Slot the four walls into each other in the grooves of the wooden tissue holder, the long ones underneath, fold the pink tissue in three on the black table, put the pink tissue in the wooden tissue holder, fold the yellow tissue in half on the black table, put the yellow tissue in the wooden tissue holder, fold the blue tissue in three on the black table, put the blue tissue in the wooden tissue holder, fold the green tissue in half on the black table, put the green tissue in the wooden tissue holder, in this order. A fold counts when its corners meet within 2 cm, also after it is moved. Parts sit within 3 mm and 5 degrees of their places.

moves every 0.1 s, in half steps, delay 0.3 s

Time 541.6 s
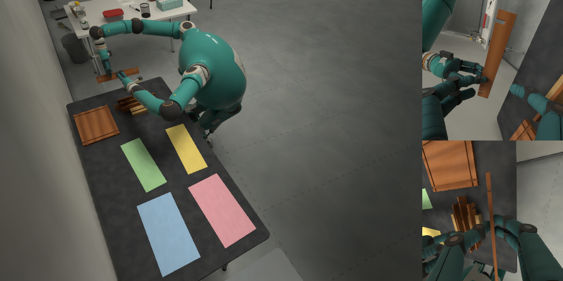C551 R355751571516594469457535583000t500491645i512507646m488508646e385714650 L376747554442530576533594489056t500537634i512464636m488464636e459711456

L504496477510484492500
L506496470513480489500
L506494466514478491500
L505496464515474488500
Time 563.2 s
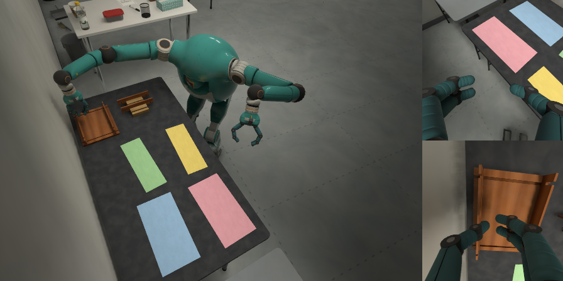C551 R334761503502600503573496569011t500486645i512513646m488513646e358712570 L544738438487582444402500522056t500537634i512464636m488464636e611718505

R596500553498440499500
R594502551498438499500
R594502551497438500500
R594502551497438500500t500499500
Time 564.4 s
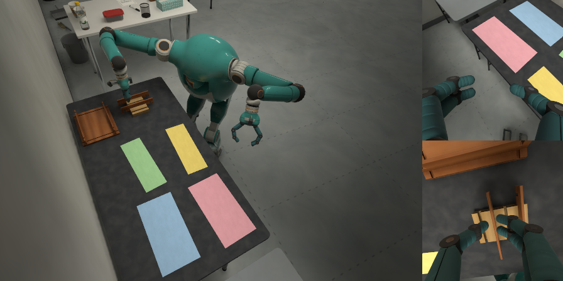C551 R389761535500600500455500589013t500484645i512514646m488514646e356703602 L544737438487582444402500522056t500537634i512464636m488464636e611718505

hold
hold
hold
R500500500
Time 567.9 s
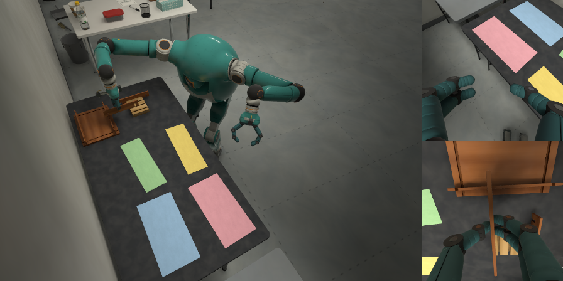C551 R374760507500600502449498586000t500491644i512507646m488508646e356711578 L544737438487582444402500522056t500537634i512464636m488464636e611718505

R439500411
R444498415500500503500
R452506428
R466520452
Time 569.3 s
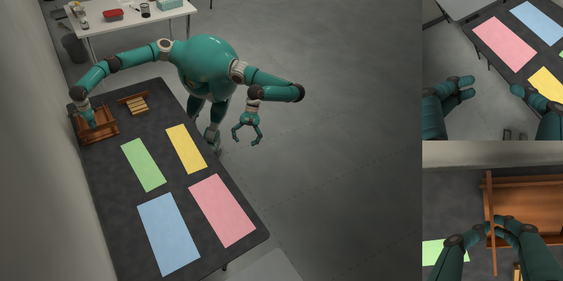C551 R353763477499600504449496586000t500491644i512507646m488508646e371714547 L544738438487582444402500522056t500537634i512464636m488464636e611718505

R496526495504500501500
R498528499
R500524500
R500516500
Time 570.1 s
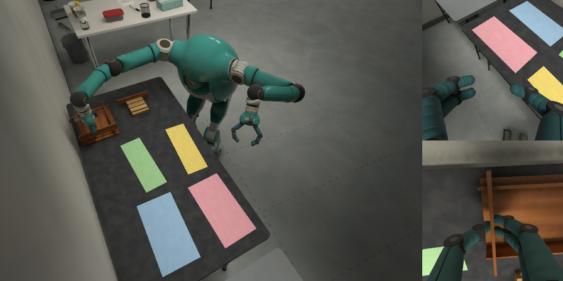C551 R353771476499600506449494586000t500491644i512507646m488508646e372717545 L544738438487582444402500522056t500537634i512464636m488464636e611718505

R499516502
R499516502500502500500
R499516502
R500514500
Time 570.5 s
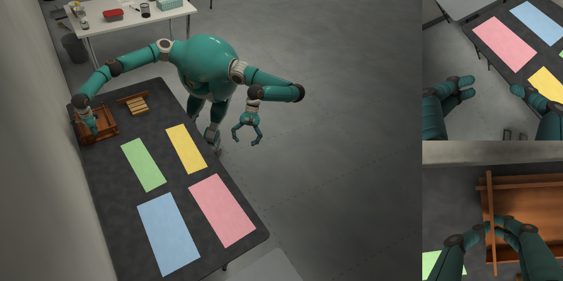C551 R353774476499600506450494586000t500491644i512507646m488508646e372719545 L544738438487582444402500522056t500537634i512464636m488464636e611718505

R500510500
Rt500526484m500478488
hold
hold
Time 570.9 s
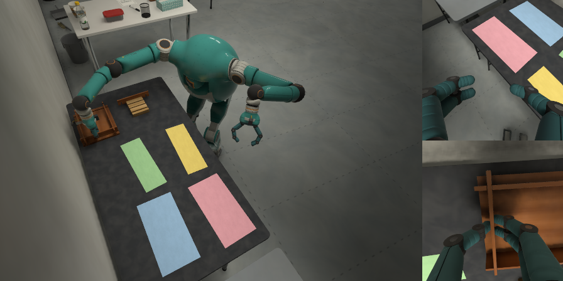C551 R353776476499600506450494587000t500491644i512507646m488508646e372720545 L544737438487582444402500522056t500537634i512464636m488464636e611718505

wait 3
R500504500t500514494i500488495m500488495
R500502500t500500499i500499500m500499500
Rt500499500i500501500m500501500
R500498500t500498500i500503500m500503500
R500480500t500497500i500504500m500504500
R503456502t500501500i500499500m500500499
R508432516t500499500i500501500m500501500
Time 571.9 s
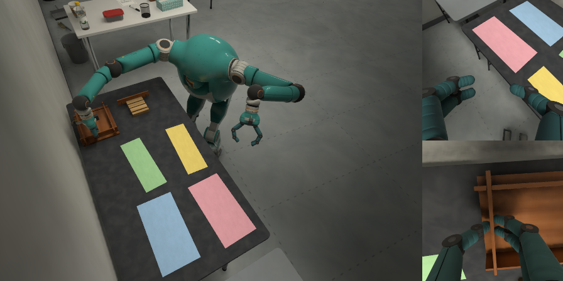C551 R352776476499600506450494587004t500488644i512509646m488510646e372720545 L544738438487582444402500522056t500537634i512464636m488464636e611718505

R515422537i500502500m500502500
R524446561498500499500t500498501i500504500m500503501
R534480581t500498501
R540500596498500499500t500498501
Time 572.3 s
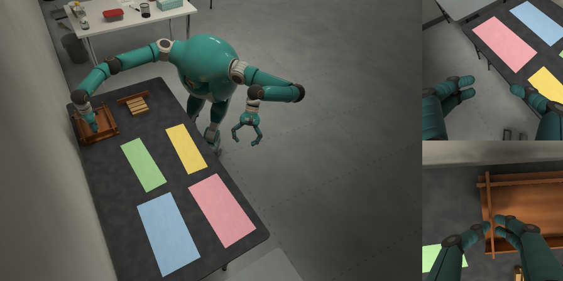C551 R354764480498600506450494587007t500487644i512511646m488511646e369714549 L544738438487582444402500522056t500537634i512464636m488464636e611718505

R542502603m500501500
R544502607498500499500
R546502608500500497500t500499500
R546502605498500496500
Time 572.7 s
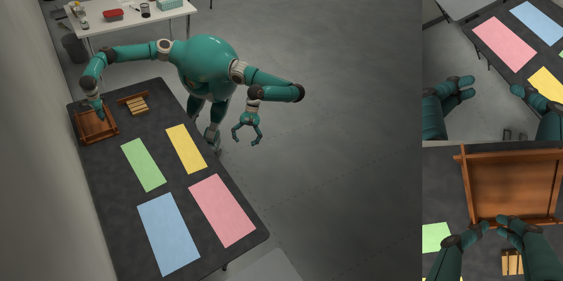C551 R362761499498600504450496587011t500485645i512514646m488514647e358713571 L544738438487582444402500522056t500537634i512464636m488464636e611718505

R546504605
R546504605500500497500
R546502605
R543502606498498499500
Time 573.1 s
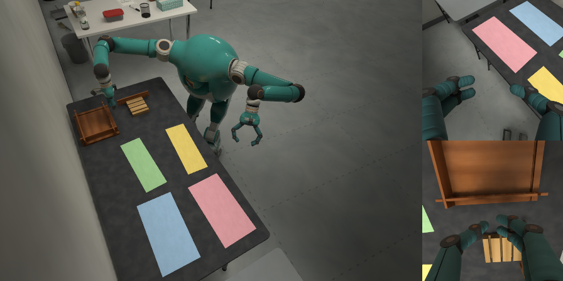C551 R371761522499600502450498587012t500484645i512514646m488514647e355708593 L544738438487582444402500522056t500537634i512464636m488464636e611718505

R542502603
R534512581500500497500
R521524549500500497500
R509522522
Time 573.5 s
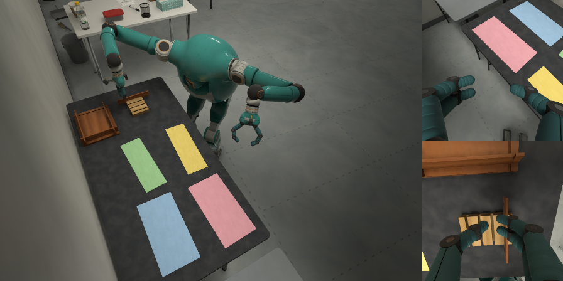C551 R381761544499600500449499586013t500484645i512514646m488514647e360698615 L544737438487582444402500522056t500537634i512464636m488464636e611718505

R502512507
hold
hold
hold
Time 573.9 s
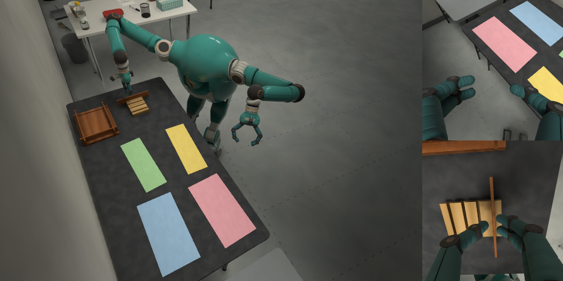C551 R384765551500600500449500586013t500484645i512514646m488514647e363694622 L544738438487582444402500522056t500537634i512464636m488464636e611718505

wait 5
R500514500
R500526500
R500534503
R500534500
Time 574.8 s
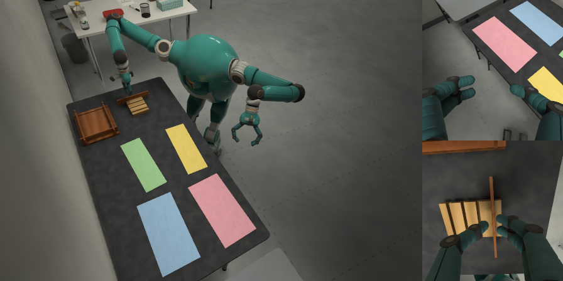C551 R384765551500600500449500586013t500484645i512514646m488514647e363694622 L544737438487582444402500522056t500537634i512464636m488464636e611718505

R500530500
R500526500t500504500i500497500m500496500
R500516500t500505500i500496500m500495500
R500506500i500496500m500495500
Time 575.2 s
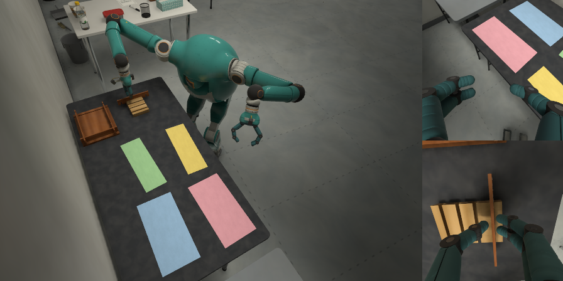C551 R384772551500600500449500586013t500484645i512514646m488514647e362695620 L544737438487582444402500522056t500537634i512464636m488464636e611718505

Rt500505500i500496500m500495500
Rt500505500i500496500m500499500
Rt500499500i500495500
Rt500510495i500492497m500490496
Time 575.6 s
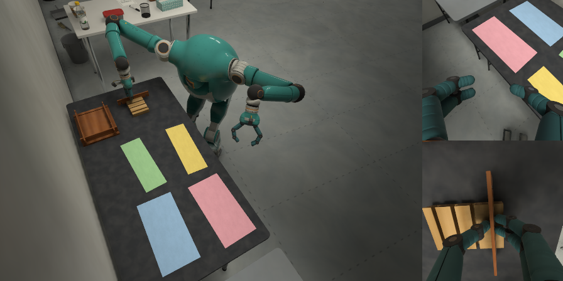C551 R384775551500600500449500586005t500489645i512511646m488510647e362696620 L544738438487582444402500522056t500537634i512464636m488464636e611718505

Rt500522488i500484492m500481491
Rt500530480i500478487m500476487
R500498500t500529481
R500484500t500529482i500478488m500476487
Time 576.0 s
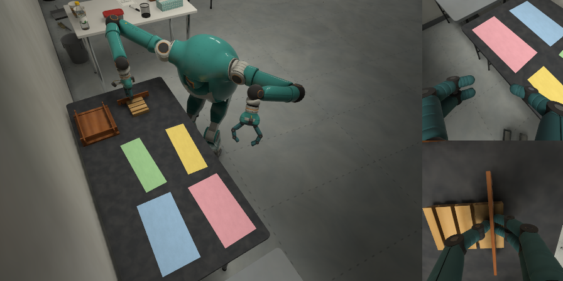C551 R384775551500600500449500586002t500490645i512508647m488509647e362696620 L544738438487582444402500522056t500537634i512464636m488464636e611718505

R500468500
R502454501t500528483
R497446498e502498514
R476446489
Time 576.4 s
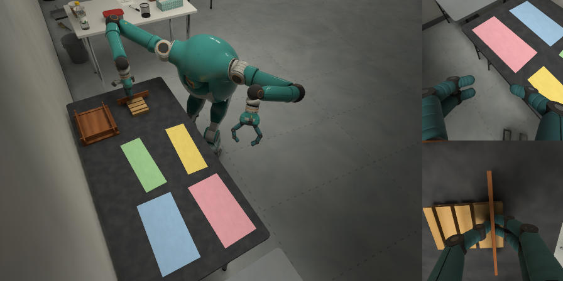C551 R384772551500600500449500586000t500492644i512508646m488508646e362695621 L544738438487582444402500522056t500537634i512464636m488464636e611718505

R451456475
R427474464
R413490456502500501500
R407498454
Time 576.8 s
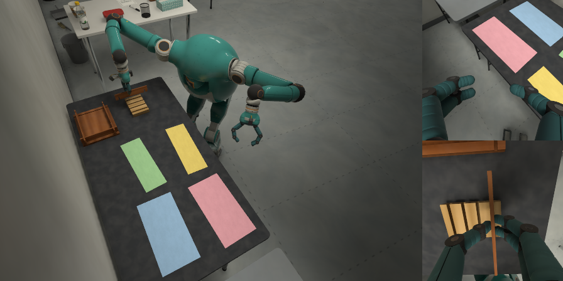C551 R380762549500600500449500586000t500492645i512508646m488508646e362695621 L544737438487582444402500522056t500537634i512464636m488464636e611718505

R406500451502500501500
R405500453
R405500453503500502500
R407498454
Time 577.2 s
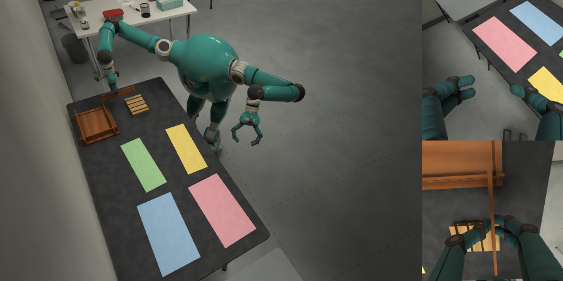C551 R362759540500600501449499586000t500492645i512508646m488508646e359699613 L544738438487582444402500522056t500537634i512464636m488464636e611718505

R408498453
R408500455500500503500
R414504457e496520429
R440514470500500503500
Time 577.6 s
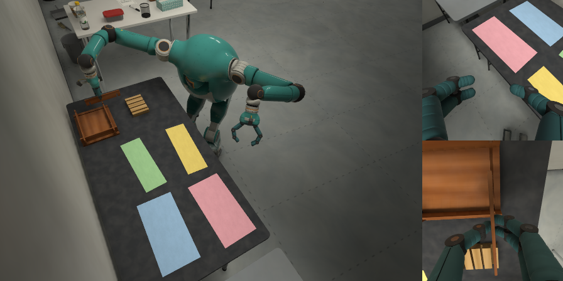C551 R342759530500600503449497586000t500492645i512508646m488508646e355706600 L544738438487582444402500522056t500537634i512464636m488464636e611718505

R468522483
R488518493
hold
hold
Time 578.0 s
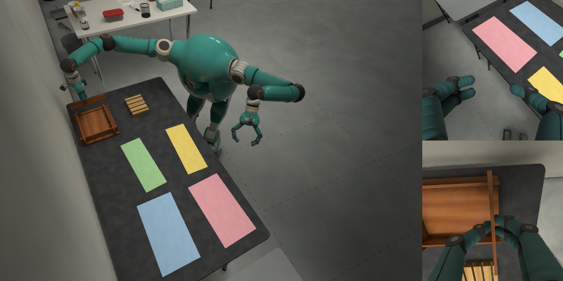C551 R327762523500600504449496586000t500492645i512508646m488508646e355710589 L544738438487582444402500522056t500537634i512464636m488464636e611718505

R500500500
hold
hold
hold
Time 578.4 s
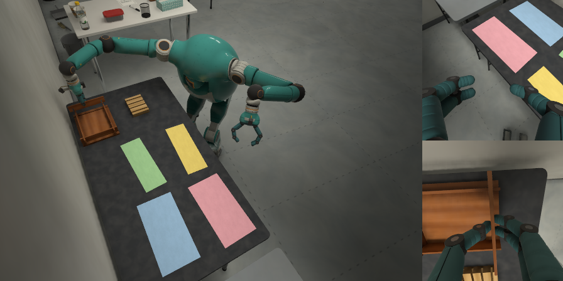C551 R326763522499600504449496586000t500492645i512508646m488508646e355710589 L544737438487582444402500522056t500537634i512464636m488464636e611718505

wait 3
R503508500503502500500t500527483i500477487
R504518501506502499500
R504526501
R502526501
R500522500
R500516500
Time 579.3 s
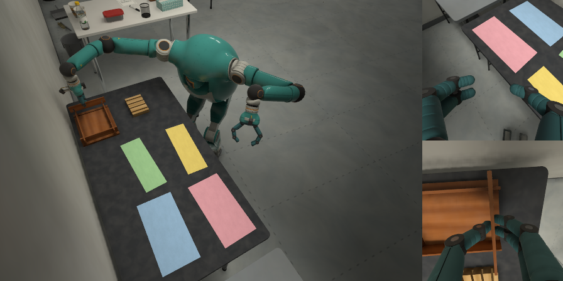C551 R326766522499600506450494586000t500492644i512508646m488508646e355711588 L544738438487582444402500522056t500537634i512464636m488464636e611718505

R501512498
R500512500
R500514500
R500514500
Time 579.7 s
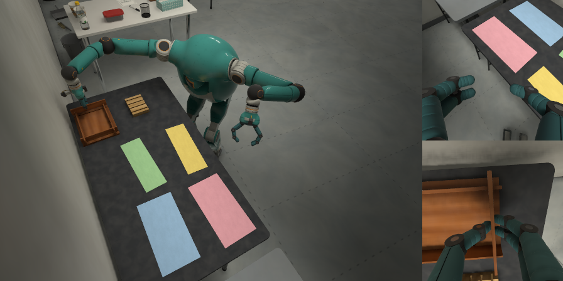C551 R327770522500600506450494586000t500492644i512508646m488508646e354713588 L544738438487582444402500522056t500537634i512464636m488464636e611718505

R500514500
R500516500
R500516500
R500516500
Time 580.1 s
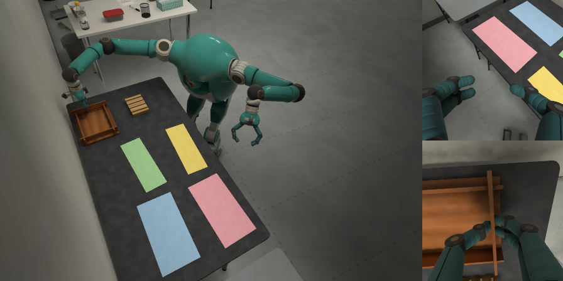C551 R327773522500600506450494586000t500492644i512508646m488508646e354713589 L544738438487582444402500522056t500537634i512464636m488464636e611718505

hold
R500504500
hold
hold
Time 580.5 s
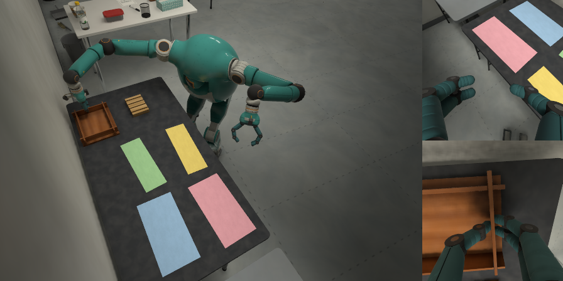C551 R327776522500600506450494586000t500492644i512508646m488508646e354714589 L544737438487582444402500522056t500537634i512464636m488464636e611718505

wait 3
R500502500t500514493i500488494m500487494
R500500500t500501500i500499500m500499500
Rt500499500i500501500m500501500
R500498500t500498500i500502500m500503500
R500484500t500497499i500503499m500503499
R500464500t500501499i500499499m500499499
R507448498499498502500t500493500i500507500m500508500
R518444493496494505500t500484501i500516501m500516501
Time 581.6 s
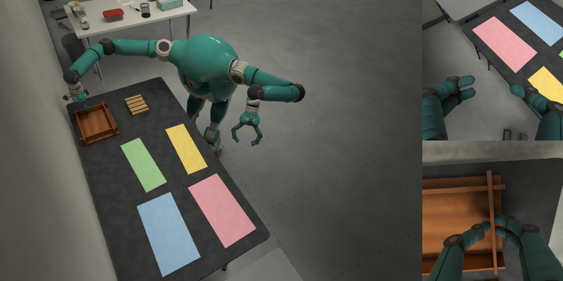C551 R327775522500600506450494586006t500488645i512511646m488511647e354714589 L544738438487582444402500522056t500537634i512464636m488464636e611718505

R546452482488488509500t500475501i500524501m500524501
R574462469482480514500t500472500i500528500m500527500
R597470458479472517500t500477500i500524500m500523500
R609474452475468519500
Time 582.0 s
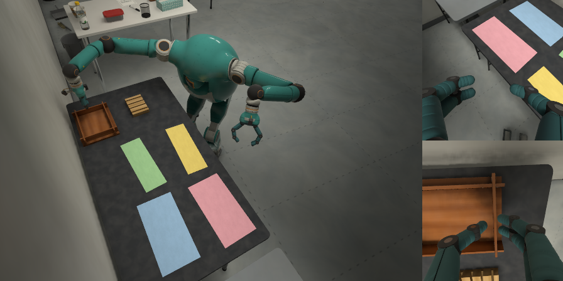C551 R331764520496600502446496584033t500474646i512524647m488525647e355710591 L544738438487582444402500522056t500537634i512464636m488464636e611718505

R615476452473468519500
R614476453473468519500m500503499e502488497
R614476453474468518500
R612478452474468518500
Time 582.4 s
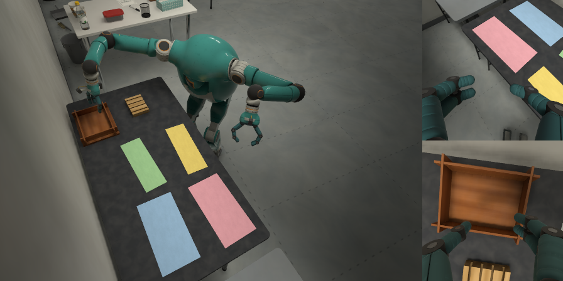C551 R353758510483597482429501571078t500452646i512547647m488547647e355707595 L544738438487582444402500522056t500537634i512464636m488464636e611718505

R605480454475470519500
R597480458477472517500
R575484467482478514500
R550490478488486509500
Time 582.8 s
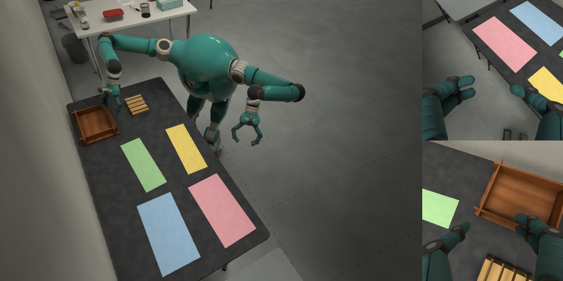C551 R376753500477588459415502552079t500451646i512548647m488548646e355708589 L544738438487582444402500522056t500537634i512464636m488464636e611717506

R523494490495492504500
R507498498
hold
hold
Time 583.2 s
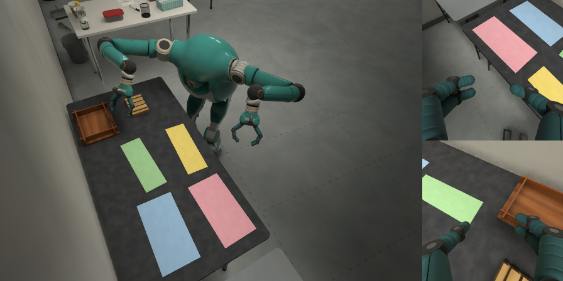C551 R388750494476582448409500541079t500451646i512548647m488548646e356710583 L544738438487582444402500522056t500537634i512464636m488464636e611717506

hold
B501502501
B502505503
B504509506
B506513509
B508517511
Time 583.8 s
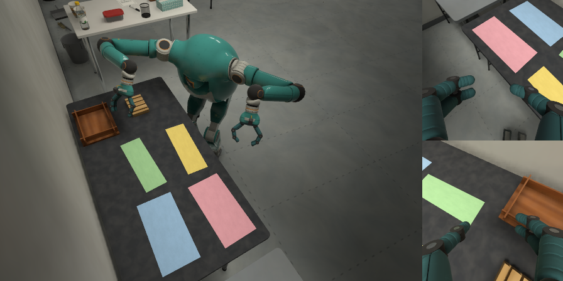C551 R389750494477582448409500541079t500451646i512548647m488548646e356710582 L544737438488582444402500521056t500537634i512464636m488464636e612717505

B510520513
B511523515
B512526517
B513529519
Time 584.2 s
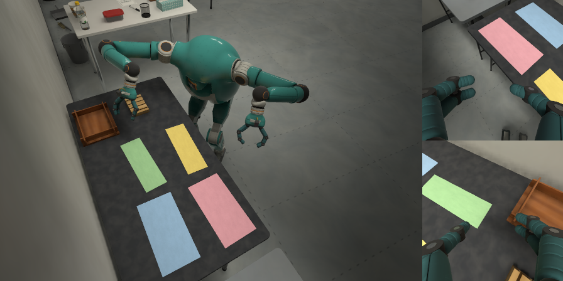C551 R396750486478582447408500538079t500451646i512548647m488548646e362710571 L553737434489582443402500519056t500537634i512464636m488464636e620717503

B514531521
B515534522
B516536524
B516537525
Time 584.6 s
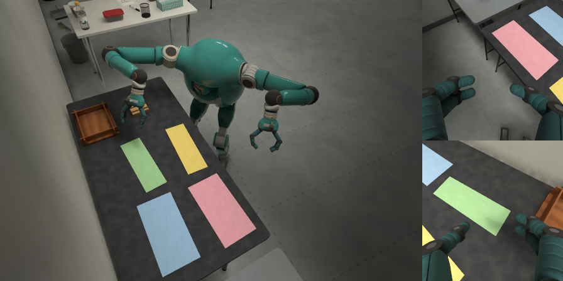C551 R410750471481582446406500533079t500451646i512548647m488548646e372710554 L570737428492582443401500513056t500537634i512464636m488464636e634717500

B517538525
B518539525
B518540526
B518540526
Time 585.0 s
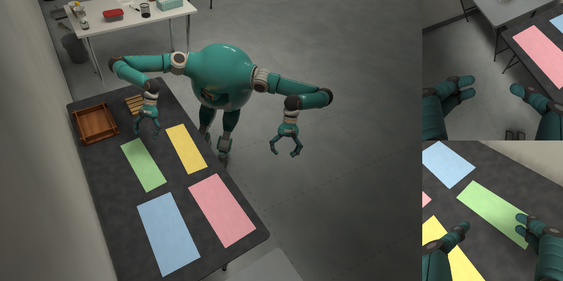C551 R431750452485582445404500526079t500451646i512548647m488548646e387710532 L593738421496582442400500506056t500537634i512464636m488464636e652717498

B517539526
B517538526
B517538525
B517537524
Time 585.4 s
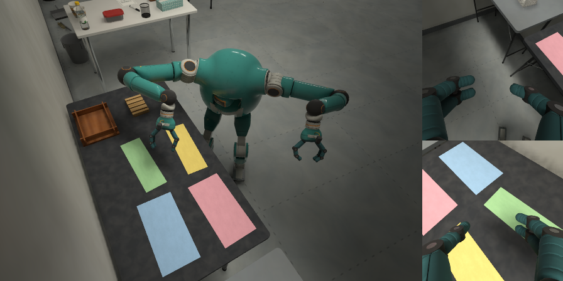C551 R455750434489582444402500519079t500451646i512548647m488548646e405710510 L619738415501582442400500499056t500537634i512464636m488464636e672717496

B516535523
B514532522
B513530520
B512528518
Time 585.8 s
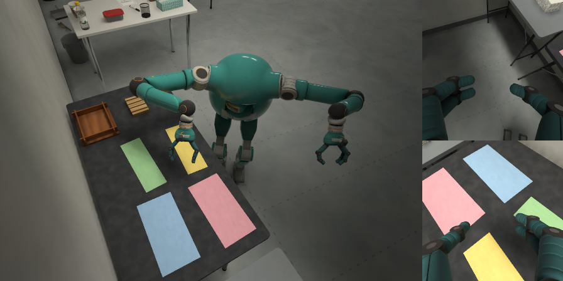C551 R479750418493582444401500512079t500451646i512548647m488548646e423710490 L644738411505582443400500491056t500537634i512464636m488464636e690717496

B512525516
B510521514
B509518512
B507515510
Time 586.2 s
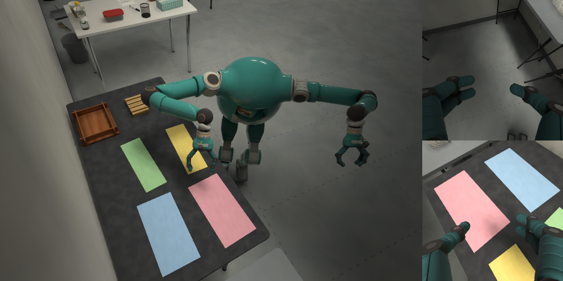C551 R499750407496582443400500506079t500451646i512548647m488548646e438710477 L664738410508582443401500485056t500537634i512464636m488464636e704717497

B505511508
B503507505
hold
hold
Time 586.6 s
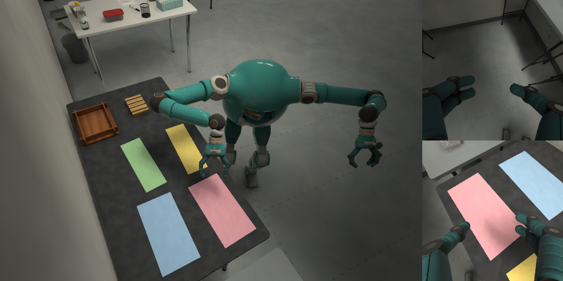C551 R510750401498582443400500502079t500451646i512548647m488548646e446710469 L675738410510582443402500482056t500537634i512464636m488464636e712717498

R501504493503506498500
R507510484507514496500
R514516472514522492500
R517522461519532489500
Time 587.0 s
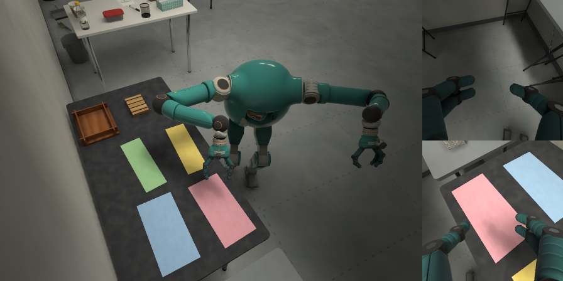C551 R512750400499582443400500502079t500451646i512548647m488548646e448710468 L677737410510582443402500481056t500537634i512464636m488464636e713717498

R520530450524542486500
R524536441528550484500
R525538435530554483500
R527538434531554482500
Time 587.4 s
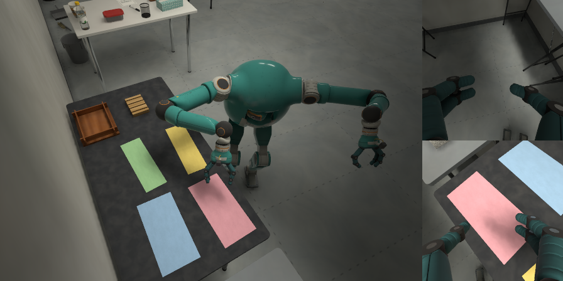C551 R515754393494589454403505522079t500451646i512548647m488548646e456714456 L677737410511582443402500481056t500537634i512464636m488464636e713717498

R525538435530554481500
R522538437529552481500
R519532444524546486500
R515526453519538489500
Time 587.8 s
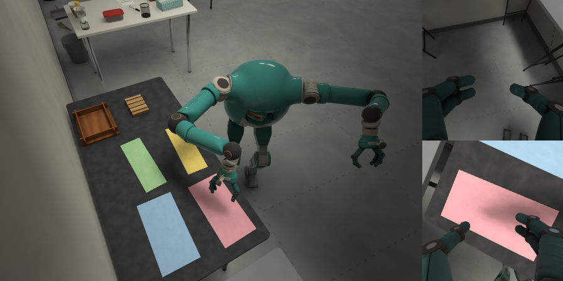C551 R520763380492597479420506559079t500451646i512548647m488548646e474719442 L677738410511582443402500481056t500537634i512464636m488464636e713717498

R508518466514528492500
R504514479509518495500
R503506489503508498500
hold
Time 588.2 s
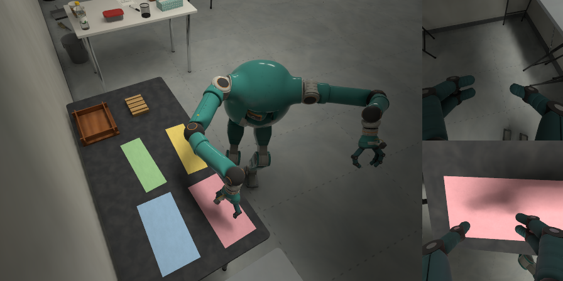C551 R525769370498600498443500582079t500451646i512548647m488548646e490721435 L677738410511582443402500481056t500537634i512464636m488464636e713717498

hold
hold
hold
hold
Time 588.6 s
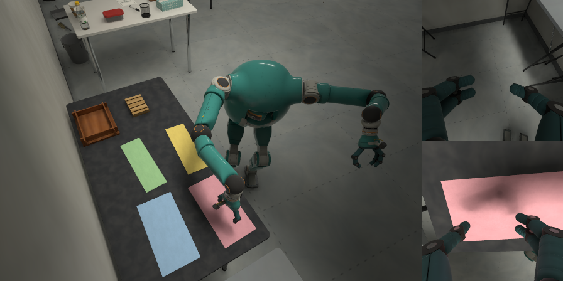C551 R525770368499600501447499585079t500451646i512548647m488548646e493721434 L677738410511582443402500481056t500537634i512464636m488464636e713717498

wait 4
R502500499
hold
hold
hold
R498516501
R498530501
R497540499502500499500
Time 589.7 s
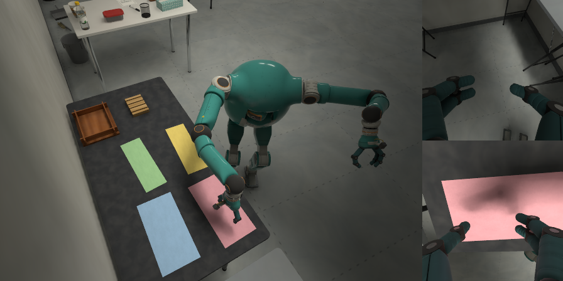C551 R525770368499600501447499585079t500451646i512548647m488548646e493721434 L677738410510582443402500481056t500537634i512464636m488464636e713717498

R499540498502498499500
R498536501
R498524501
R499518498
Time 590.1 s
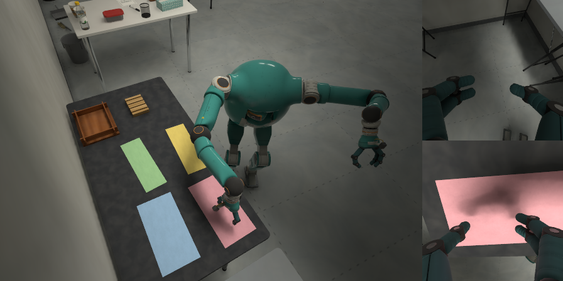C551 R525777368500600502447498585079t500451646i512548647m488548646e493724434 L677738410511582443402500481056t500537634i512464636m488464636e713717498

R499516498t500501500m500499500
R500510500t500505500i500497500m500497500
Rt500504500m500496500
Rm500497500
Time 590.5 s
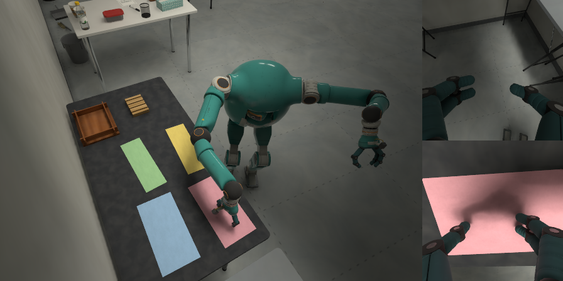C551 R525782368500600502447498585079t500451646i512548647m488548646e493727434 L677737410511582443402500481056t500537634i512464636m488464636e713717498

Rt500506499i500494500m500494500
Rt500512499i500489500m500491500
Rt500514499i500487500m500488500
Rt500513498i500486499m500488499
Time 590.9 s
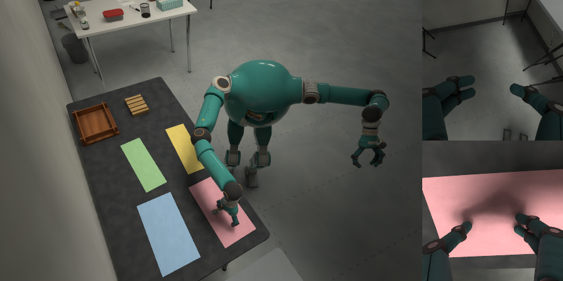C551 R525782368499600502447498585074t500455646i512547646m488545646e493727434 L677737410511582443402500481056t500537634i512464636m488464636e713717498

Rt500510498i500488499m500489499
Rt500506499i500491499m500492499
Rt500502500i500495500m500495500
Rt500498502i500499501m500499501
